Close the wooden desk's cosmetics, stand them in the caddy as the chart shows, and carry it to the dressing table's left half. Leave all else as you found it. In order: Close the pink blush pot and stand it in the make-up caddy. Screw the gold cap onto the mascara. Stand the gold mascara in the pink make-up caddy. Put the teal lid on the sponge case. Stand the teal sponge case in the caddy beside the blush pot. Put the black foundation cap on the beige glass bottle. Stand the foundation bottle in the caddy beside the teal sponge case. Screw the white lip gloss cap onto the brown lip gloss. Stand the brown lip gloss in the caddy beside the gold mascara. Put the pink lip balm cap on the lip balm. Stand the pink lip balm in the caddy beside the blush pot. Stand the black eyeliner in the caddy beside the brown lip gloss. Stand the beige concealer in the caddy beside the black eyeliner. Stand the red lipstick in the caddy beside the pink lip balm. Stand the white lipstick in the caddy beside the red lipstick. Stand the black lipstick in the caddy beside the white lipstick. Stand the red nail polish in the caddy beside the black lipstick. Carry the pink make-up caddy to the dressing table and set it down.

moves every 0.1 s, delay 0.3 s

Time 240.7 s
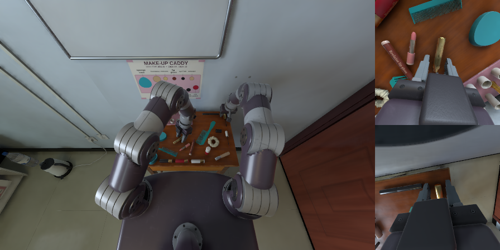C557 R563691399500597526600500501015e556584337 L488693351480597483435500576015e483577328 E500557

hold
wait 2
R500485501501500500500 L499486499
R501471504504500499500 L500473499501499498500
R505466510511500497500 L506470497503496491500
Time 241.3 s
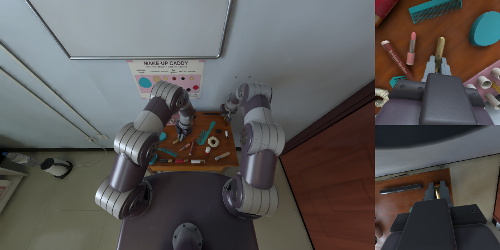C557 R563691399500597526600500501015e557584337 L488693351480597483435500576015e484577328 E500557

R507468516518500495500 L511473495505493484500
R506472515519500495500 L511478496505492483500
R504474510517499495500e497492482 L509483497505492485500e490489496
R503475507516499496500 L509484498505493486500
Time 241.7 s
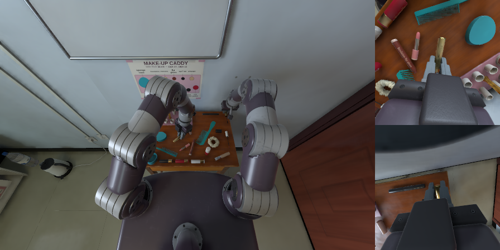C557 R565680402502593537600497501015e556575333 L490683350490599486433503574015e479565323 E500557

R502475504515499497500 L508484497505494486500
R500475499514499497500 L508484497504494487500
R499477495514498497500e494523457 L508485497504494488500e494495497
R498480496513498498500 L508484498504494487500
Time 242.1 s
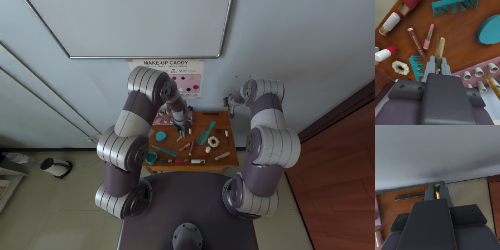C557 R566670407507582557600491501015e555573325 L494676349510599493427512567015e475558319 E500557

R498488497507499499500 L510480498506492483500
L512477497507491481500
R499500498 L507484499505494487500
hold
